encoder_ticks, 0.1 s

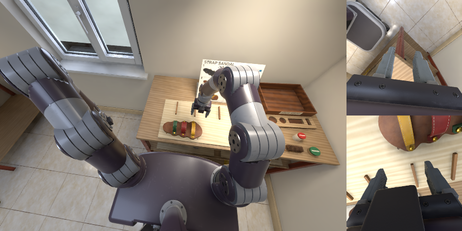R joints -13 32 34 84 0 30 -161, 459 -96 133, 0 0 -100, 9 100 0, 80. L joints 48 20 24 123 0 12 -105, 253 402 165, 1 1 -100, 84 54 1, 38. Torso joints 782. Base. Camera 9 11 842, 50 7 -86, 14 -99 0
1899,2412,2432,3005,2045,2393,210,80,2592,2277,2317,3451,2049,2189,852,38,782,0,0,2048

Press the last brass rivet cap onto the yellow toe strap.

1930,2396,2411,3002,2044,2440,181,94,2592,2277,2316,3451,2049,2189,852,38,782,0,0,2048
